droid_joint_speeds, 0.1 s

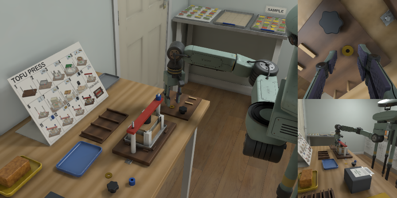R joints 85 98 -83 97 -81 96 -123, 649 -305 50, 0 0 -100, 70 72 0, 40. Torso joints 600. Base. Camera 235 795 802, 37 -76 -54, -89 -45 1

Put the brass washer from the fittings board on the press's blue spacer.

[0.01, 0.00, 0.00, 0.00, 0.00, 0.00, -0.02, 0.66, -0.001, 0.000, 0.000, 0.00]
